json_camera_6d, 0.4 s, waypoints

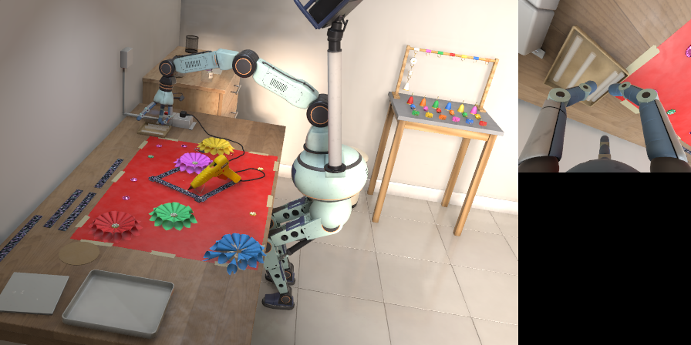R -453 -234 2332, -24 90 37, 10 40 -91, 79, tips 0 -22 149, 14 8 145, -91 53 134. Base. Camera 1722, 13 -88 -45
{"arm": {"position": [-0.453, -0.234, 2.332], "rotation": [0.965, 0.182, 0.188, 0.102, 0.399, -0.911], "gripper": 0.079, "thumb": [0.000, -0.022, 0.149], "index": [0.014, 0.008, 0.145], "middle": [-0.091, 0.053, 0.134]}, "base": [0.000, 0.000, 0.000]}

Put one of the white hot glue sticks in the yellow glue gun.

{"arm": {"position": [-0.453, -0.248, 2.342], "rotation": [0.986, 0.066, 0.151, 0.104, 0.462, -0.880], "gripper": 0.079, "thumb": [0.000, -0.022, 0.149], "index": [0.015, 0.008, 0.146], "middle": [-0.091, 0.053, 0.134]}, "base": [0.000, 0.000, 0.000]}
